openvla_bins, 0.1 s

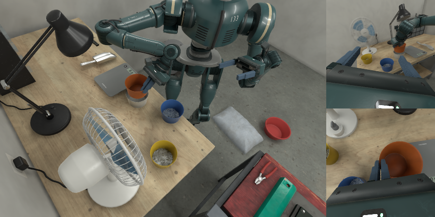R -85 -84 828, -59 70 40, -66 -70 26, 5. L 273 -153 745, -94 28 -21, -33 -54 77, 110. Camera 781, 9 -56 -82

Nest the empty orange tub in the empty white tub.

127 132 134 128 128 128 0 128 128 128 128 128 128 255
